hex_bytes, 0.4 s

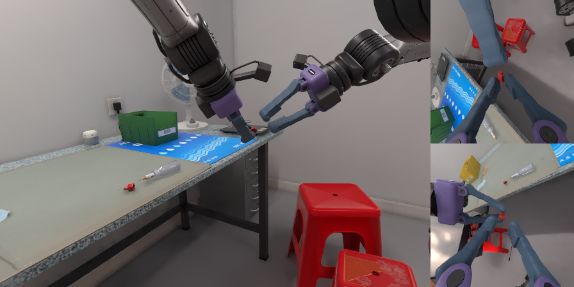R 110 90 513, -84 54 7, 50 72 47, 24. L 55 113 516, 43 77 48, 21 43 -88, 10. Camera 272, -1 25 97, 100 5 0

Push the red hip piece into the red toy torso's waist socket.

8037FE81D800800800CA88088007FF800800800FEE
